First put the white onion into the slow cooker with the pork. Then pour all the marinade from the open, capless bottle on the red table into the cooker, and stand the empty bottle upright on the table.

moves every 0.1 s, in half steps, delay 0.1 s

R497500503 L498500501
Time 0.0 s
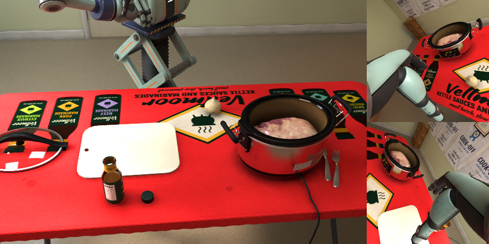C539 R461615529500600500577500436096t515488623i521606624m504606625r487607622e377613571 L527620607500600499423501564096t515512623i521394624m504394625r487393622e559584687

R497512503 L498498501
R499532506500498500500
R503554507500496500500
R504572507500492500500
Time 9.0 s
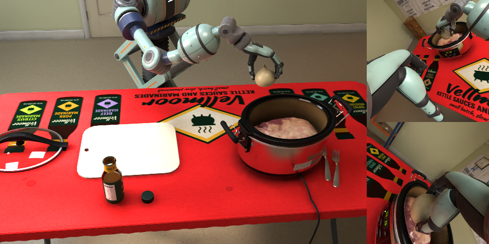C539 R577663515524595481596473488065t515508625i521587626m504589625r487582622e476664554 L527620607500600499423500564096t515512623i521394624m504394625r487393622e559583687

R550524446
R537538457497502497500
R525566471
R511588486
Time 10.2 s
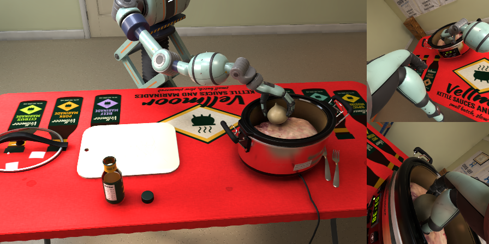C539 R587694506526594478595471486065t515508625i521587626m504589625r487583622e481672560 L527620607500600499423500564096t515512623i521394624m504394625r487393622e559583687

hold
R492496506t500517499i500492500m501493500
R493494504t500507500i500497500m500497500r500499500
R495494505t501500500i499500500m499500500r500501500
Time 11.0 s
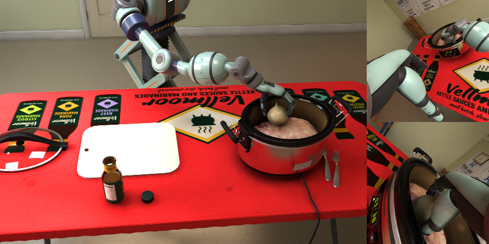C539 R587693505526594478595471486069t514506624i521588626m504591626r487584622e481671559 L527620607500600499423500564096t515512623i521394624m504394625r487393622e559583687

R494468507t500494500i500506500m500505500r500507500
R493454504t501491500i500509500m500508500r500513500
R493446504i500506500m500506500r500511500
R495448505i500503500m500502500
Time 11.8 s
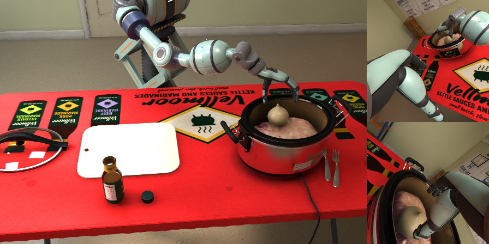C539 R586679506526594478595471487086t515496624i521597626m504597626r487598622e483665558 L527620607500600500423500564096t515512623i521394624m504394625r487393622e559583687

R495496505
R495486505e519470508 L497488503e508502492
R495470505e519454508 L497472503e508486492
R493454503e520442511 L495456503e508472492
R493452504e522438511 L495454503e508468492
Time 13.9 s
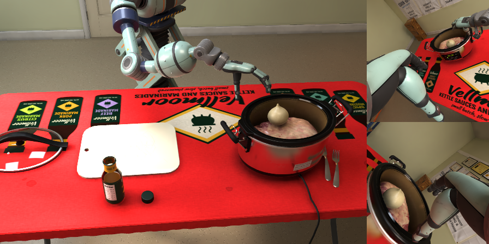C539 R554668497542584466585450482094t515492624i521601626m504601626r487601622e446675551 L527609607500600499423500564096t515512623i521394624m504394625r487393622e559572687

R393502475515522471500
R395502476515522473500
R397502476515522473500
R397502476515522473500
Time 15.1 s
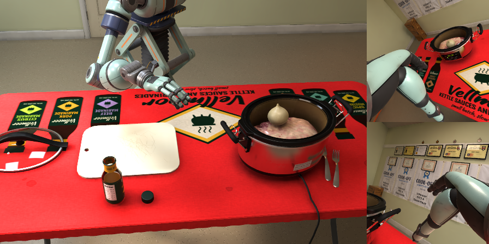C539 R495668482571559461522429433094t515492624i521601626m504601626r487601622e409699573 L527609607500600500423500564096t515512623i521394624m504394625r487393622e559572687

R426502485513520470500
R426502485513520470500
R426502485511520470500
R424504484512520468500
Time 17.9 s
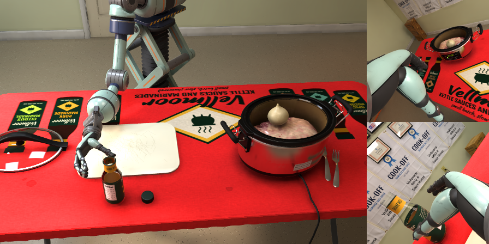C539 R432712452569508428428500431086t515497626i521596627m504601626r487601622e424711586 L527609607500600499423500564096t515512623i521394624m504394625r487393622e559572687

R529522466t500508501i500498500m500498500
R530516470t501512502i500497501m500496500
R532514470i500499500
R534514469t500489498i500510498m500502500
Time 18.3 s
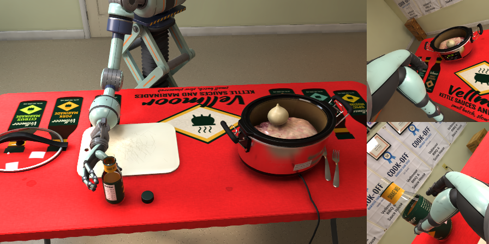C539 R439716444569508428427500431073t515507627i521592628m504598626r487601622e419706578 L527609607500600499423500564096t515512623i521394624m504394625r487393622e559572687

R534514467i500509497e482438428
R530508470500500500500i500507498e508442432
R526498475e528452443
R518496486e530468458
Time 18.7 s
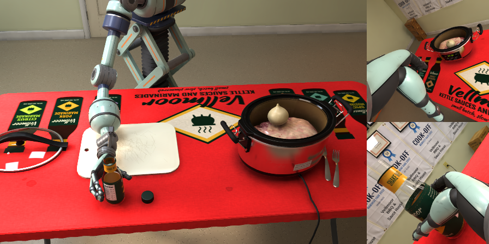C539 R446719437568508427427500431092t515493625i521601625m504601626r487601622e416695567 L527609607500600499423500564096t515512623i521394624m504394625r487393622e559572687

hold
hold
hold
hold
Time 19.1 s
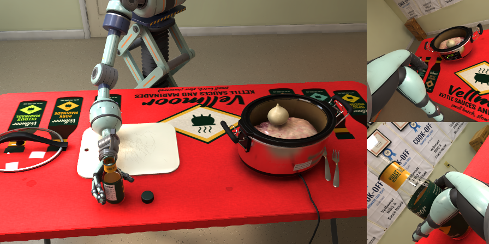C539 R447719436568508428427500431093t515493625i521601625m504601626r487601622e417694565 L527609607500600499423500564096t515512623i521394624m504394625r487393622e559572687

hold
hold
R503496507
hold
R502494509
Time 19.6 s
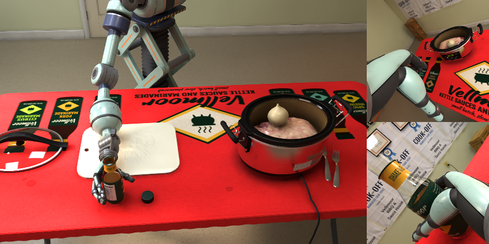C539 R447719435568508428427500431093t515493625i521601625m504601626r487601622e417694565 L527609607500600499423500564096t515512623i521394624m504394625r487393622e559572687

hold
R500496508
Rt500501500i500498500m500499500r500499500
Rt500504500i500495500m500496500r500496500
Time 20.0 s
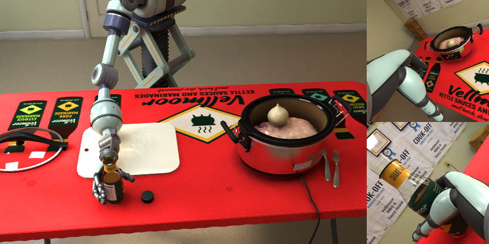C539 R447719436568508428427500431092t515493625i521600625m504601626r487601622e417694565 L527609607500600499423500564096t515512623i521394624m504394625r487393622e559572687

Ri500495500
Rt500504500i500496500m500496500r500496500
Rt500504500i500496500m500496500r500496500
Rt500504500i500496500m500496500r500496500
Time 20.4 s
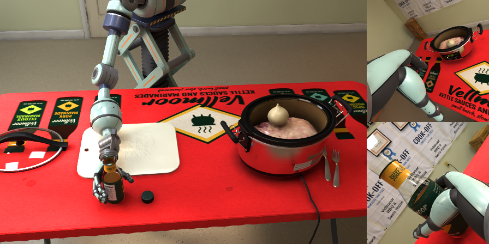C539 R447719436568508428427500431081t515498625i521594626m504595626r487596622e417694565 L527609607500600499423500564096t515512623i521394624m504394625r487393622e559572687

Rt500503500i500496500m500496500r500496500
Rt500503500i500496500m500496500r500496500
Rt500503500i500496500m500495500r500496500
Rt500503500i500496500m500495500r500495500
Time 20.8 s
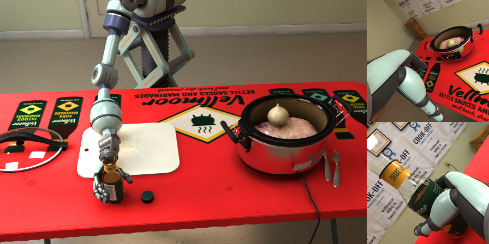C539 R447719436568508428427500431072t515503625i521589625m504590626r487591622e417694565 L527609607500600499423500564096t515512623i521394624m504394625r487393622e559572687

Rt500503500i500496500m500495500r500495500
Rt500503500i500496500m500495500r500495500
Rt500503500i500495500m500495500r500495500
Rt500503500i500495500m500495500r500495500
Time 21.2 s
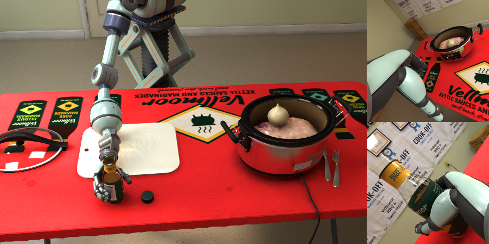C539 R447719436568508428427500431063t515506625i521584625m504584626r487585622e417694565 L527609607500600499423500564096t515512623i521394624m504394625r487393622e559572687

Rt500503500i500495500m500495500r500495500
Rt500503500i500495500m500494500r500495500
Rt500504500i500495500m500494500r500495500
Ri500495500m500494500r500495500
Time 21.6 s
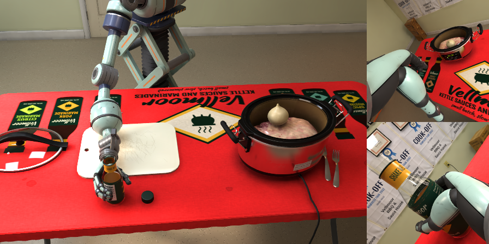C539 R447719436568508428427500431053t515510625i521578626m504577626r487579622e417694565 L527609607500600499423500564096t515512623i521394624m504394625r487393622e559572687

Rt500504500i501500500m500494500r500495500
Rt500504500m500494500r500495500
Rt500504500i500501500m500494500r500495500
Rt500505500m500494500r500500499
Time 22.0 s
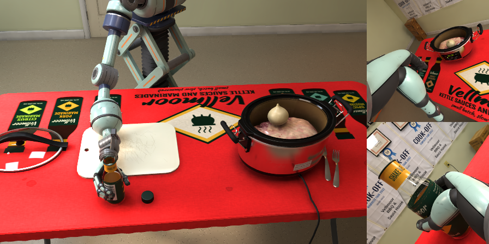C539 R447719436568508428427500431045t515513625i521578626m504570626r487574622e417694565 L527609607500600499423500564096t515512623i521394624m504394625r487393622e559572687

Rt500501500m500494500
Rt500509499i500495500m500497499r500498499
Rt502524495i500486498m500495497
Rt503538489i500479495m500491495r501495499
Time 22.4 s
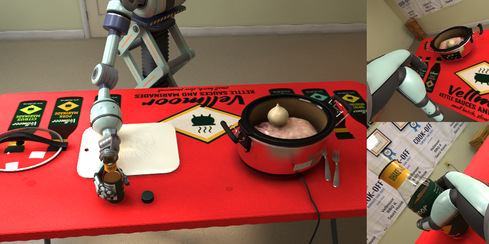C539 R447719436568508428427500431038t515517624i521574625m504567626r487574621e418694565 L527609607500600499423500564096t515512623i521394624m504394625r487393622e559572687

R499492506t503537488i499480494m500489495r501493499
R501476506t503535489i499480495m501487496r501492499
R503460507t503533490m501487496
R503450507t504531491r500492499
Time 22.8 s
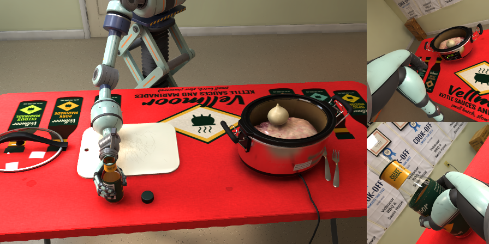C539 R447716436569508428427500431031t514523622i520572624m504565625r488572621e419697567 L527609607500600500423500564096t515512623i521394624m504394625r487393622e559572687

R506446508498500500500t504532490
R504450507
R503458505
R509454506e584488491
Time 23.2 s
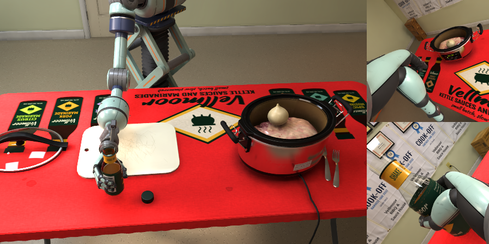C539 R448708436569508428428500431031t515522622i520572624m504564625r487571622e433701570 L527609607500600500423500564096t515512623i521394624m504394625r487393622e559572687

R522434509502500500500
R538414513502498500500
R547404517501496502500r500492498
R551402520500494502500
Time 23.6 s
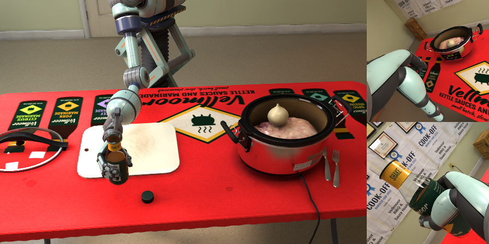C539 R456692438570509429429500430031t515522622i520572624m504564625r487571622e454697571 L527609607500600500423500564096t515512623i521394624m504394625r487393622e559572687

R551402518500492500500
R549402518500492500500
R553400519500490500500
R555402521500490500500
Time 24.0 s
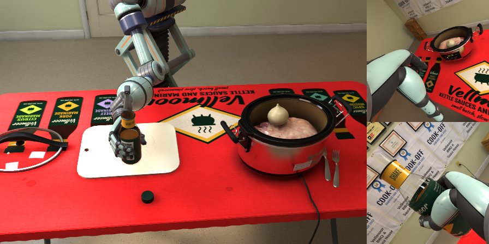C539 R468673442574509434433500425031t515522622i520572624m504564625r487571621e467690570 L527609607500600500423500564096t515512623i521394624m504394625r487393622e559572687

R561406522500490500500
R568416524500490500500
R580430527500490500500
R588444529500492502500
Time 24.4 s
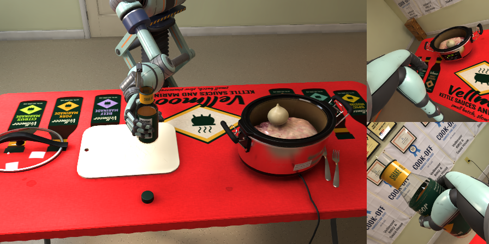C539 R483656446579508439439500421031t515522622i520572624m504564625r487571621e478682570 L527609607500600500423500564096t515512623i521394624m504394625r487393622e559572687

R598462531497492503500
R601478534496490507500
R601494534494490515500
R599504533491490521500e506514518
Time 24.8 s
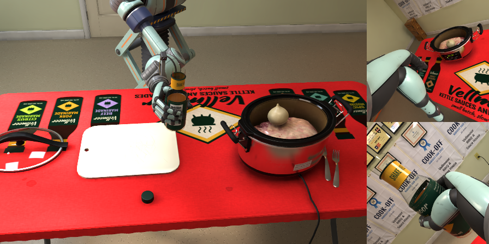C539 R505651452582512444445495417031t515522622i520572624m504564625r487571621e487680576 L527609607500600500423500564096t515512623i521394624m504394625r487393622e559572687

R599510533488490526500e493524513
R595512532485490531500e488520506
R593508532484490533500e494506501
R585508530486492534500e504494501
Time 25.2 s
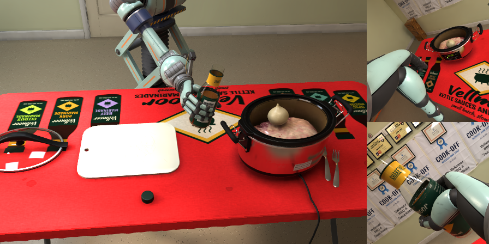C539 R527655459582524448454475415031t515522622i520572624m504564625r487571621e486685579 L527609607500600500423500564096t515512623i521394624m504394625r487393622e559572687

R582504529486494536500e507488497
R578504528486494536500e504486491
R572506527486494536500
R568504526486494536500
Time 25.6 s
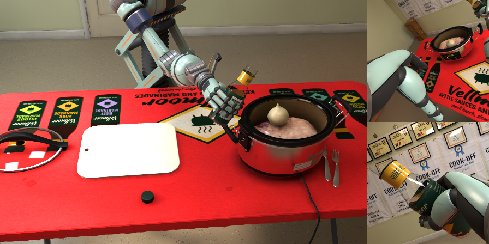C539 R544658464576540448467455417031t515522622i520572624m504564625r487571621e487685580 L527609607500600500423500564096t515512623i521394624m504394625r487393622e559572687

R568502526486496536500e513472489
R566500526486496534500e513468487
R556502523485498531500e517468488
R550500522485500529500e515468487
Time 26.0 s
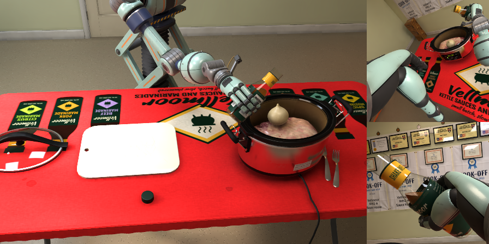C539 R559660468566551445482440422031t515522623i520571624m504563625r487570621e489682580 L527609607500600500423500564096t515512623i521394624m504394625r487393622e559572687

R539500519488500524500e515468487
R525494514492500519500e516466491
R509494512r501492498
R496494507499500504500
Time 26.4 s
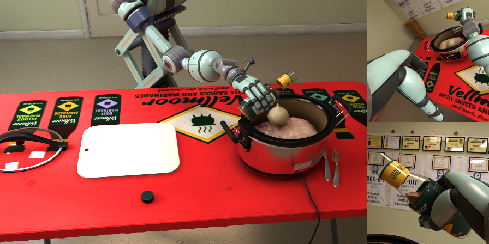C539 R566662471558556441491433426031t516521623i520571624m504563625r487570621e491679580 L527609607500600500423500564096t515512623i521394624m504394625r487393622e559572687

hold
hold
hold
hold
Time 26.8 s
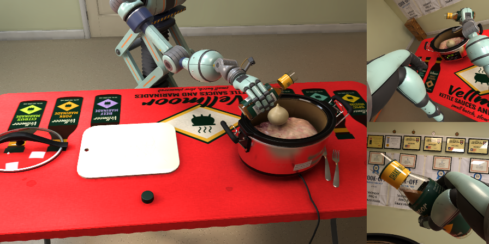C539 R566662471558556441491433426031t516521623i520571624m504563625r487570621e491679580 L527609607500600500423500564096t515512623i521394624m504394625r487393622e559572687

hold
R491492504
hold
hold
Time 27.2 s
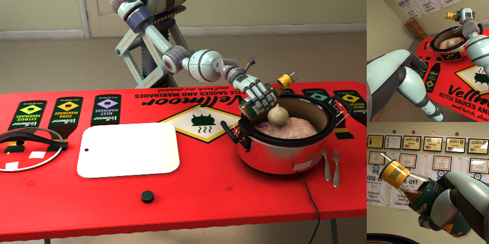C539 R566661470558556441491433426031t516521623i520571624m504563625r487570621e491679580 L527609607500600500423500564096t515512623i521394624m504394625r487393622e559572687

Rt503536488i500480495r500495499
hold
hold
hold
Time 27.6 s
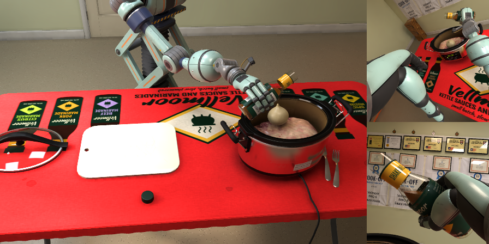C539 R566662470558556441491433426030t516522622i520571624m504563625r487570621e491679580 L527609607500600500423500564096t515512623i521394624m504394625r487393622e559572687

R491500504495500513500
R491508504488500524500
R491510504485502527500
R491508504488502526500
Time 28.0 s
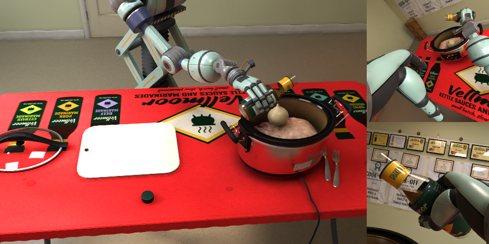C539 R565664470550560437500427431031t516522622i520571623m504563625r487570621e489680579 L527609607500600500423500564096t515512623i521394624m504394625r487393622e559572687

R493502504489500522500
R491500504492500519500
R491498504492500515500
R491498504493500513500
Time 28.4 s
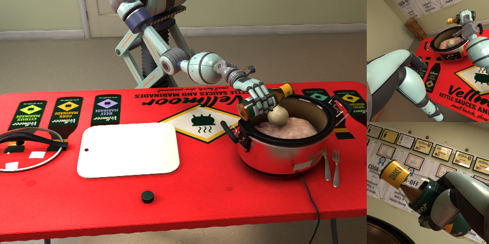C539 R565666470542561433511423437030t516522622i520571624m504563625r487570621e488681578 L527609607500600500423500564096t515512623i521394624m504394625r487393622e559572687

R493498504495500513500
R493498504495500513500
R491496504493500511500
R491498504495500511500
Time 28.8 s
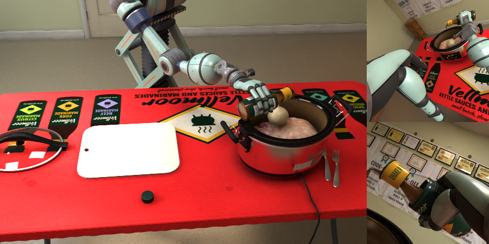C539 R564667470536562430518422440030t516522622i520571624m504563625r487570621e487682577 L527609607500600500423500564096t515512623i521394624m504394625r487393622e559572687

R493496504495500511500
R494494507496500509500
R494494507496502509500
R493494504495502511500
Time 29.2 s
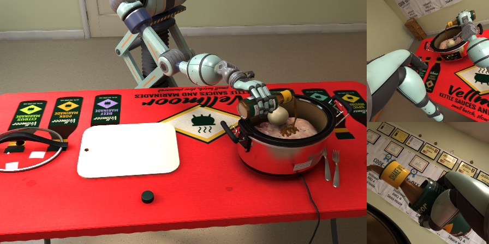C539 R564668470531562428524421443030t516522622i521571624m504563625r487570621e487682577 L527609607500600500423500564096t515512623i521394624m504394625r487393622e559572687

R495494505495500511500
R493492504494500509500
R494492507494500509500
R494492507495500511500
